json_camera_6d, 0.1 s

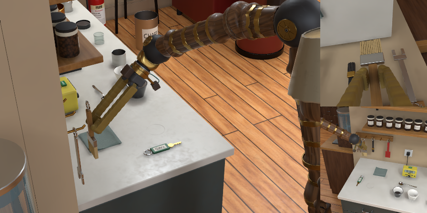R -213 57 1758, -64 76 10, 46 48 -74, 20. Camera 2160, -2 -83 -55
{"arm": {"position": [-0.213, 0.057, 1.758], "rotation": [0.616, 0.429, 0.661, 0.460, 0.485, -0.744], "gripper": 0.020}}

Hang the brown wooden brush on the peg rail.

{"arm": {"position": [-0.221, 0.060, 1.755], "rotation": [0.606, 0.434, 0.667, 0.468, 0.483, -0.740], "gripper": 0.000}}
